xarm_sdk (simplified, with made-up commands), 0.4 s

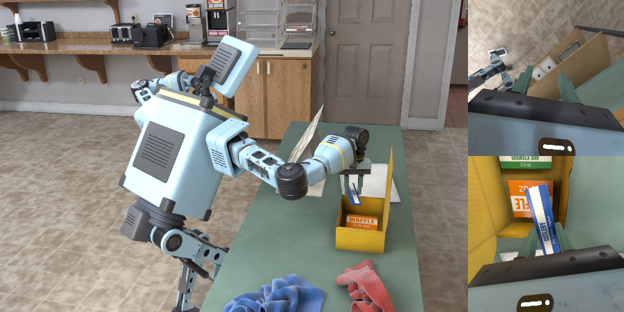R 297 -630 118, -7 -5 -100, -70 71 1, 35. L 413 305 160, 20 -10 -98, 91 -34 22, 50. Base. Camera -1038 -1485 952, 61 68 -40, 73 -68 -5
right.set_servo_cartesian([296.6, -630.2, 118.1, 179.5, -5.0, -135.6])
right.set_gripper_position(268)
left.set_servo_cartesian([412.6, 304.8, 160.3, 167.3, 1.4, 69.3])
left.set_gripper_position(385)
base.move(0.0, 0.0, 0.0)

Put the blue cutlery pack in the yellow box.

right.set_servo_cartesian([238.8, -668.0, 85.7, 179.7, -5.8, -148.5])
right.set_gripper_position(241)
left.set_servo_cartesian([412.4, 304.9, 159.4, 167.3, 1.3, 69.3])
